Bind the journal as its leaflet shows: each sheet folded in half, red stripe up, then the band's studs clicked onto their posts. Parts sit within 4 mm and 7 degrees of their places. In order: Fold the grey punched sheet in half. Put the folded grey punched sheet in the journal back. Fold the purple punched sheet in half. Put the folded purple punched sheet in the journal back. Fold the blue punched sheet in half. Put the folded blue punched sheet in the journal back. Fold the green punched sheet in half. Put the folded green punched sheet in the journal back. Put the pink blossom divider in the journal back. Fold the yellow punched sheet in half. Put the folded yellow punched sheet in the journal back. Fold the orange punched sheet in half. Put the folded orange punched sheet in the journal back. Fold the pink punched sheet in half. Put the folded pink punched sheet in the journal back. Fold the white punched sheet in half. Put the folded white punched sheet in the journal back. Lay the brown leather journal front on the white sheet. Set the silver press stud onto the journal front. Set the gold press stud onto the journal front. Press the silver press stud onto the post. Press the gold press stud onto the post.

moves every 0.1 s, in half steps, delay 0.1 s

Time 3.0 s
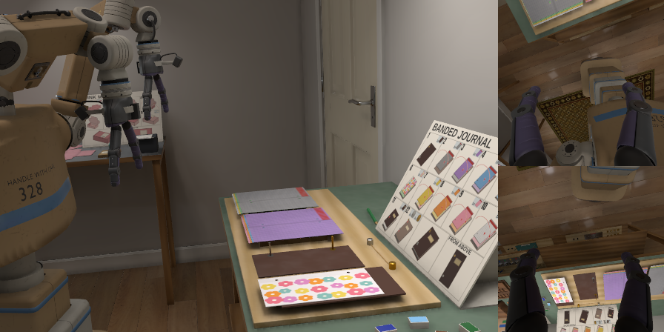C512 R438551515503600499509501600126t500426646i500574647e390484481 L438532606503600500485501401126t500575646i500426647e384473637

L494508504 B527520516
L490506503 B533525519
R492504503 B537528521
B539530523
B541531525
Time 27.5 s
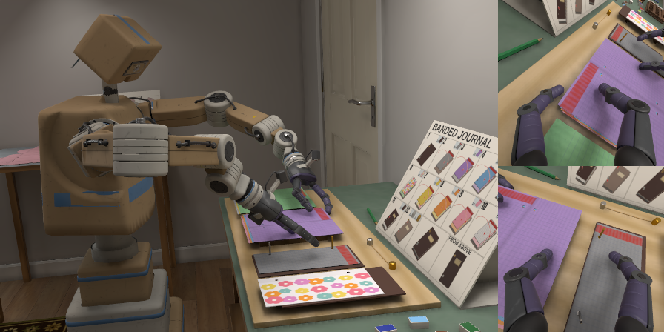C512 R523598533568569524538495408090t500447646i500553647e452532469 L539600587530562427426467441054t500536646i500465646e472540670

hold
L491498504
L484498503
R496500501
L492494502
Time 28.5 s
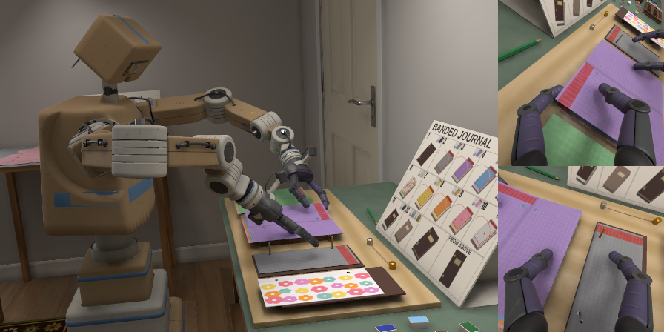C512 R523598533568569525538495408090t500447646i500553647e452533468 L537597588530562427426467441054t500536646i500465646e472536673

L486472521
L479470496
L476470472
L483484475
hold
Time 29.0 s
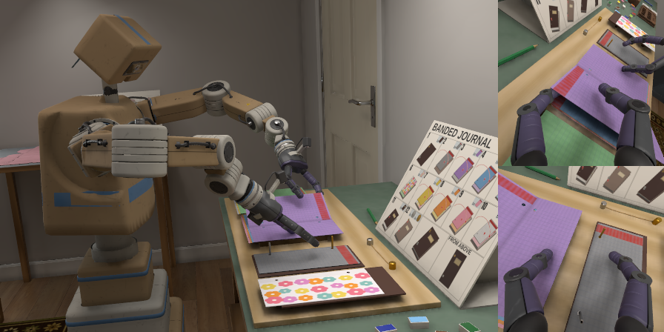C512 R523598533568569525538495408090t500446646i500553647e452533468 L533591585530562427426467441054t500536646i500465646e471531675

L498496500
hold
hold
hold
L469472488496502499500
L441448471493504497500
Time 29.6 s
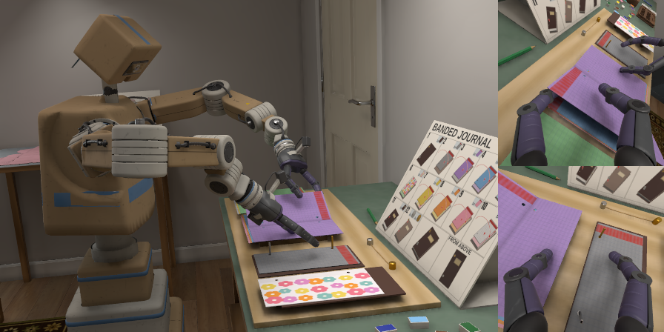C512 R523598533568569525538496408090t500446646i500553647e452533468 L531588584530560426426466442054t500536646i500465646e471530676

L431446452491506496500
Rt500499501 L437454437489508496500
L445468427489508498500
L454486421489506498500
L465504425489506496500
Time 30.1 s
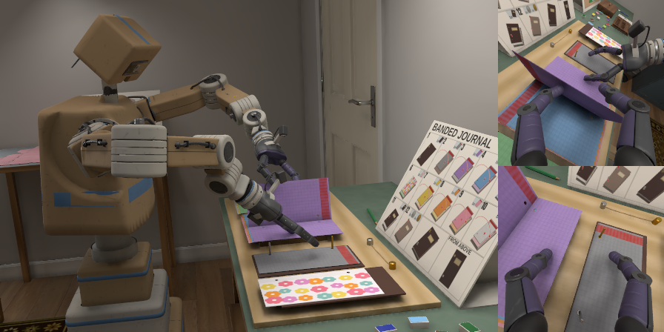C512 R523598533568569525538496408091t500446647i500553647e452533468 L515579566527553420422464450054t500536646i500465646e471527671

L477516433489506496500
L486526450491506498500
L488530462495504497500
R498498500t500500499 L494522479
R498494498 L497510495498500498500
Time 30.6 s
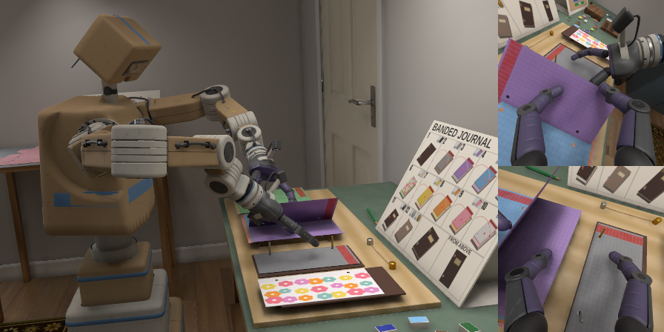C512 R523598533568569525538495408091t500445646i500553647e452533468 L512585553525547416419463455055t500536646i500465646e472535662

R500490482 L496508501
R504486460498502500500t500501500 L496512503
R506484440498508511500 L496520501
R509480431498514519500 L498528502
R511476435496520523500 L499530504
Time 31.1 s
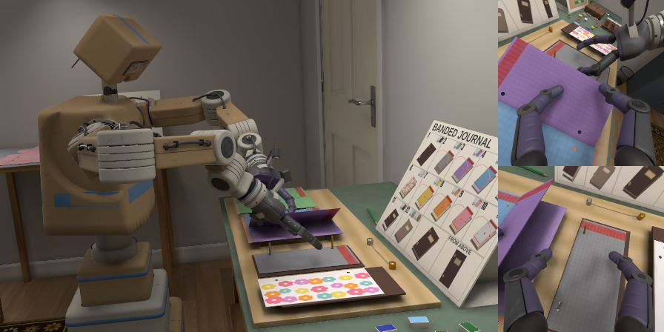C512 R525595519563576519532497405090t500446646i500553647e446533465 L512591553525547415419463455055t500536646i500465646e472539661

R511474451496520523500 L498526502
R505480473497512515500 L498522502
L498516502
L496508501
L496498503
